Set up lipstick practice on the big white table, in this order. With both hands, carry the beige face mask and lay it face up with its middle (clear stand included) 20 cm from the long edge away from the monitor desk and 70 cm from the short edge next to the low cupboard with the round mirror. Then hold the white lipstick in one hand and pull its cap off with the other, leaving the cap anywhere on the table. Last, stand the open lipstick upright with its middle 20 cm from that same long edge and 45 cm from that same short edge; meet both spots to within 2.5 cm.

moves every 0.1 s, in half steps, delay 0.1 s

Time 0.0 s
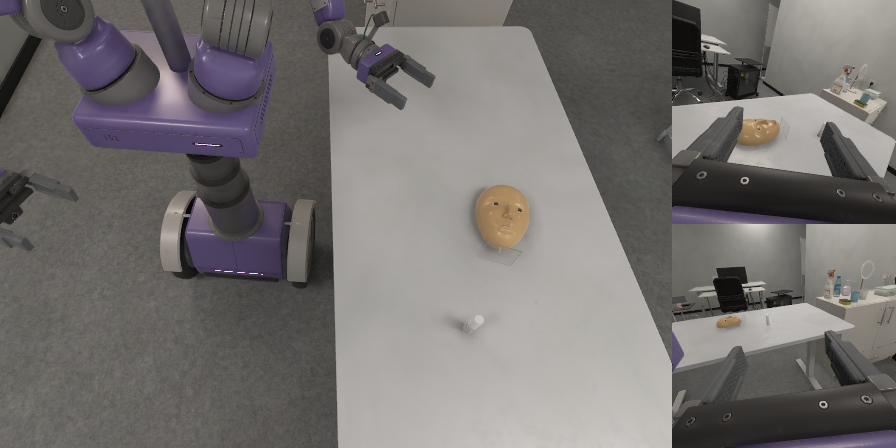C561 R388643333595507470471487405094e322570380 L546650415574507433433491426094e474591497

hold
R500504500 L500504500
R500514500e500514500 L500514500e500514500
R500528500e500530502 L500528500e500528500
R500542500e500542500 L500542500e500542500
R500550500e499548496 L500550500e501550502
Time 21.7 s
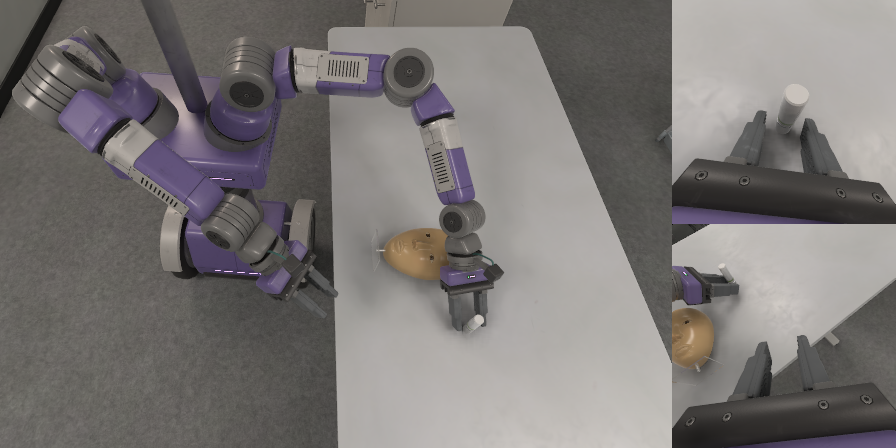C561 R499679309565567465452500412033e404606365 L574712308513564424402500482043e538639413

L500500500500500500460
L500500500500500500460
L500502500500500500460
L500502500500500500460
L500500500500500500473
hold
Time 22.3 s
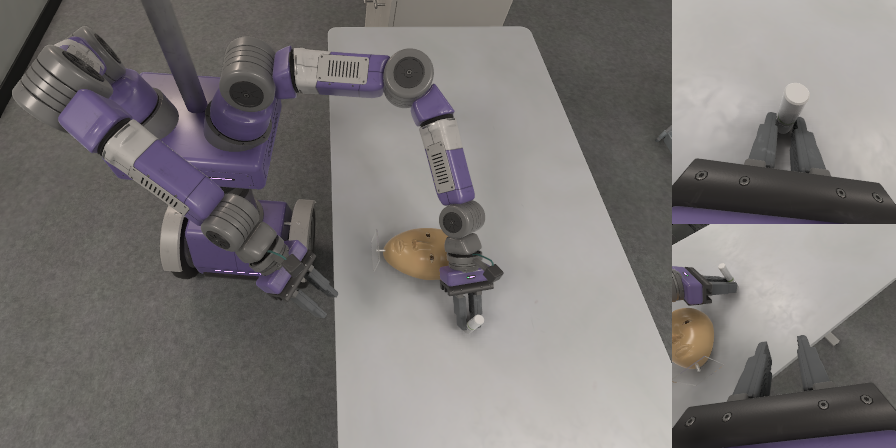C561 R499679309565567465452500412033e404606365 L574712308513564424402500482019e538640413

hold
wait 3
L494484501
L484466500
L471450501500504500500
L456448502502512500500e495460521
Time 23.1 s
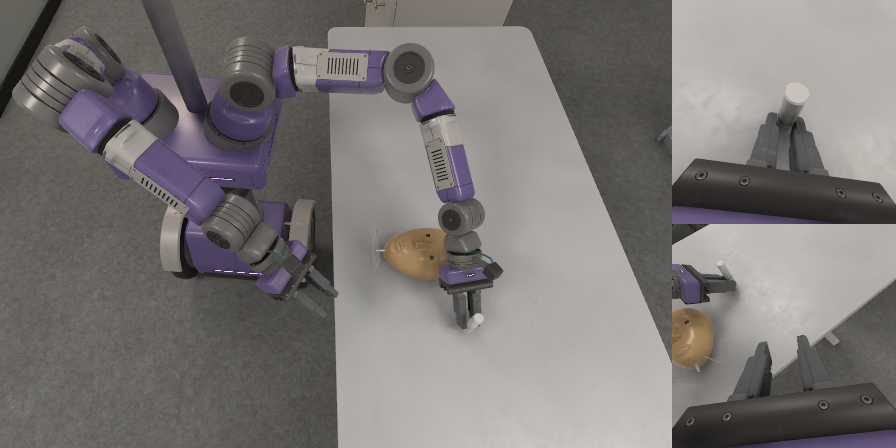C561 R499679309565567465452500412033e404606365 L572709308513564424402500482018e537635413

L438466502502530500500
R502500500 L421486502500546500500
R514502503 L417496503498552500500
R529502507 L415498505500552502500
R545500510 L412500506500552502500
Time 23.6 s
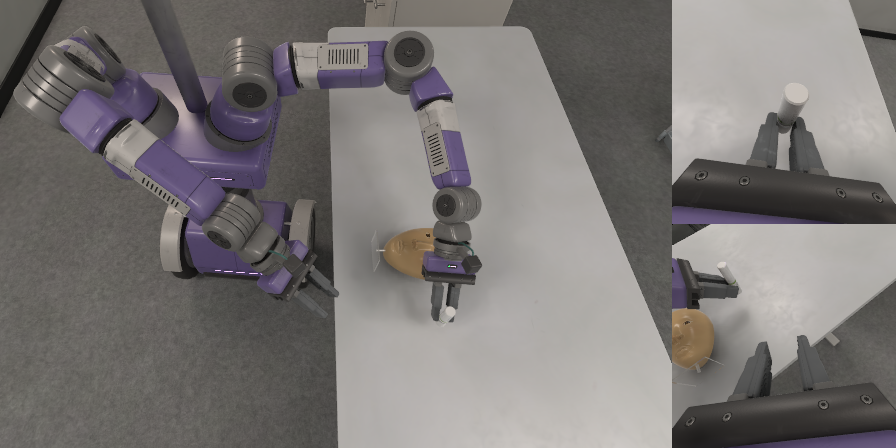C561 R500679309565567465453500412033e405606365 L555701309490565424401501513018e538638421

R558500514500502500500 L414500509500554500500
R564500515 L414500509500554500500
R562500514500500500500 L418500508500550502500e499532477
R549498511e532534505 L431502507500540502500e499526479
R535498508 L452502505500530500500e499516479
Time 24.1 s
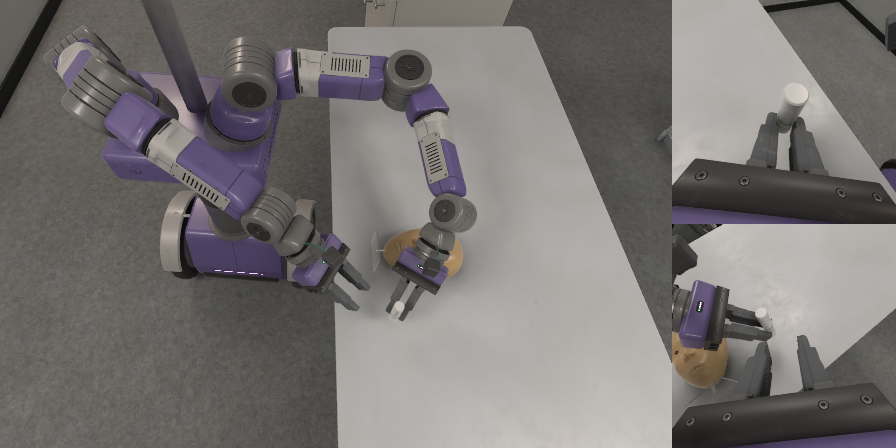C561 R515679313565567464452500412033e416613369 L531701311455564438419500559018e538647419

R518500504 L474500504500516500500
hold
hold
hold
R505508497
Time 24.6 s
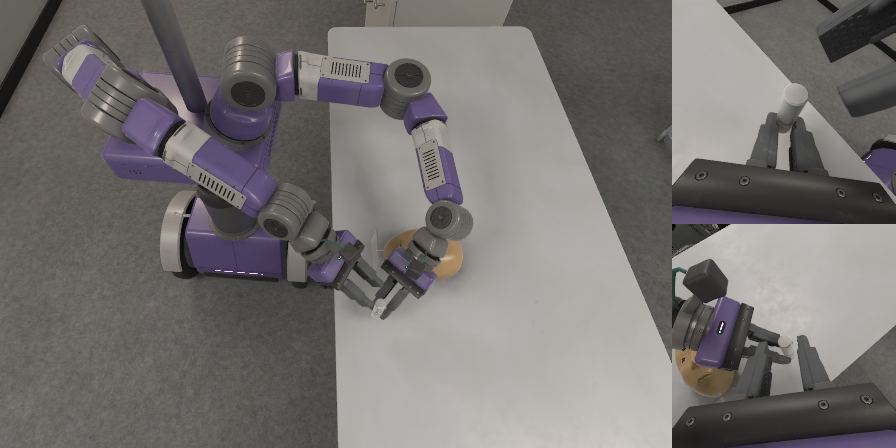C561 R520679314565567464452500412033e419617369 L524701312447564445428500569018e538649417

R510516494
R514526491
R517530488
R519528490
R516520493
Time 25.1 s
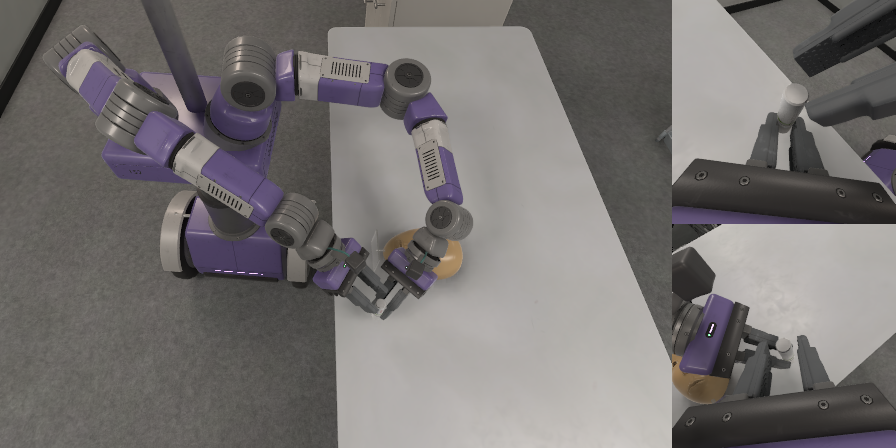C561 R523684312565567464452500412033e422624369 L524701312447564444428500569018e538649417

R511514496
R507510496
hold
hold
R500500500
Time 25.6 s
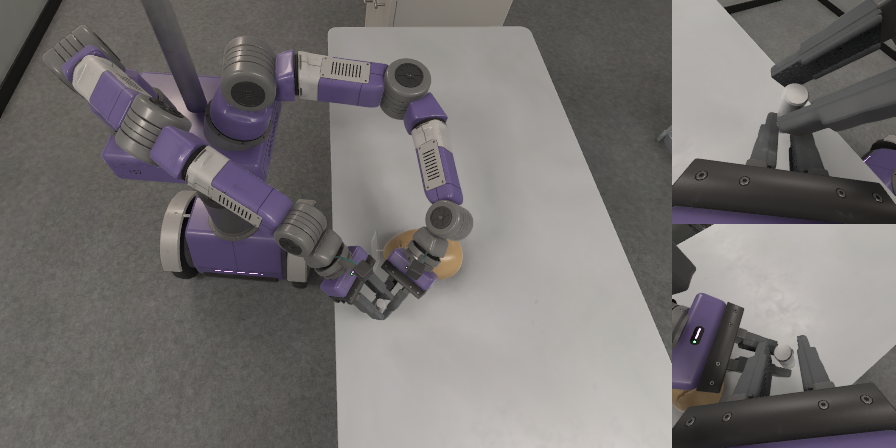C561 R526688311565567464452500412033e425631369 L524701312447564444428500569018e538649417

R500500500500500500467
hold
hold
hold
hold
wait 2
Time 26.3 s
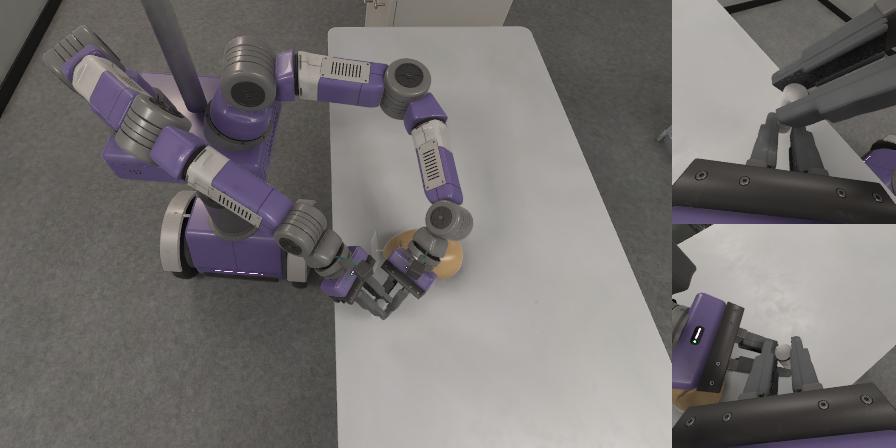C561 R526688311565567464452500412019e425631369 L524701312447564445428500569018e538649417

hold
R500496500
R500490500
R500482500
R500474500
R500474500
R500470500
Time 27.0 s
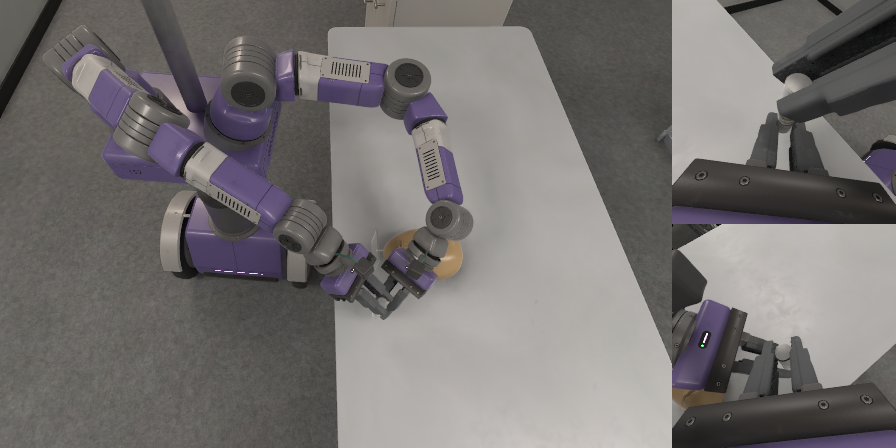C561 R526684311565567464452500412019e425629369 L524701312447564444428500569018e538649417

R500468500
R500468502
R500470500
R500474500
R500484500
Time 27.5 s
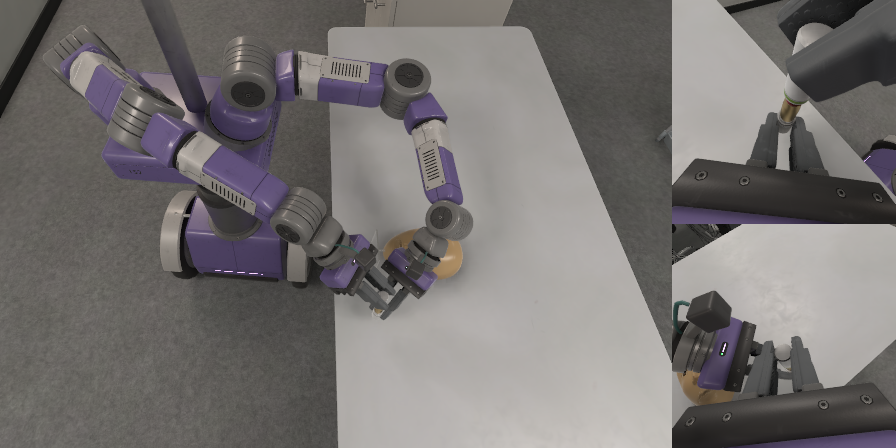C561 R526676311565567464452500412020e424625370 L524701312447564444428500569018e538649417

hold
hold
hold
hold
R492510492 L513500489500494500500
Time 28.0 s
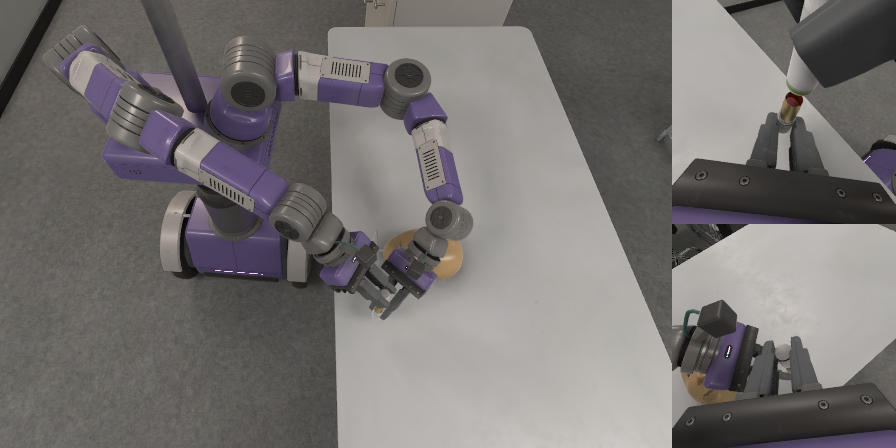C561 R526674311565567464452500412019e424625370 L524701312447564444428500569018e538649417

R480522481 L529502474500486500500
R468534470 L546506459500476500500
R464546469 L558506452500470500500
R471564475 L563506449500466500500
R481578483 L566506447500466498500
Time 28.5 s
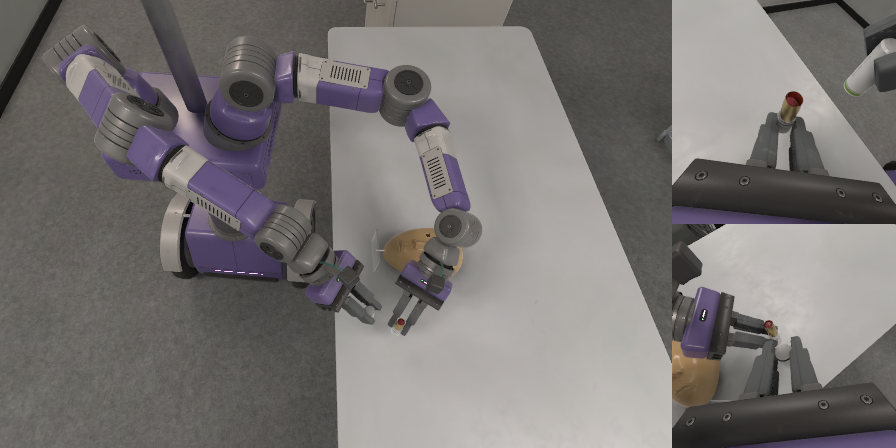C561 R519682305565567464452500412019e419627366 L536702303458564435416499554018e538650412

R490588491 L566506447500466498500
R497590497 L563508449500466500500
R500574500 L553518457498472500500
R500550500 L543530467498478500500
R500528500 L524536483
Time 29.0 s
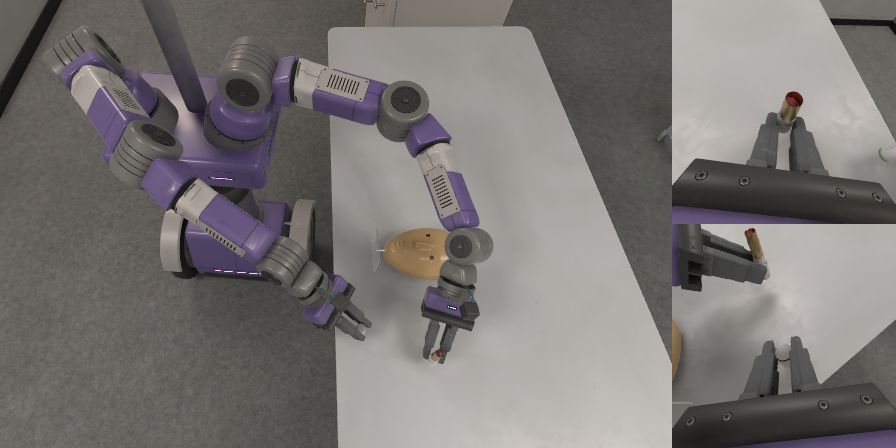C561 R517704303565567464452500412019e420640363 L552706290479564426404500528018e536650401

R500514500500500500521 L507534496500496498500
R500506500 L500524500
L498510500500500500526
L500504500
L500504500
